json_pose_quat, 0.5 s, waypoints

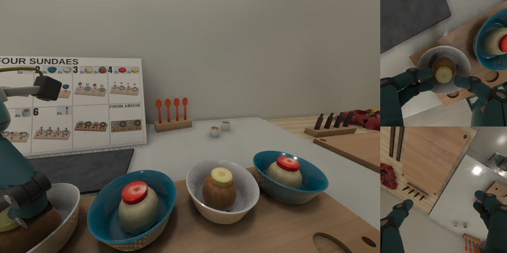R 271 -503 347, 20 -17 -97, -47 85 -25, 112, tips 0 -65 145, 12 64 147, -12 63 147. L 338 138 88, -1 -1 -100, -50 -86 2, 33, tips 0 26 129, 12 -25 131, -12 -24 131. Base. Head -13 22. Camera 199 -21 222, 90 -21 -37, -23 -97 0
{"right": {"position": [0.271, -0.503, 0.347], "rotation": [0.075, -0.254, 0.958, -0.108], "gripper": 0.112, "thumb": [0.000, -0.065, 0.145], "index": [0.012, 0.064, 0.147], "middle": [-0.012, 0.063, 0.147]}, "left": {"position": [0.338, 0.138, 0.088], "rotation": [0.008, 0.965, -0.260, -0.001], "gripper": 0.033, "thumb": [0.000, 0.026, 0.129], "index": [0.012, -0.025, 0.131], "middle": [-0.012, -0.024, 0.131]}, "base": [0.000, 0.000, 0.000], "head": [-0.230, 0.384]}

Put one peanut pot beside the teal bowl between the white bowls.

{"right": {"position": [0.271, -0.503, 0.346], "gripper": 0.113, "middle": [-0.012, 0.064, 0.147]}, "left": {"position": [0.338, 0.138, 0.104]}, "head": [-0.220, 0.384]}
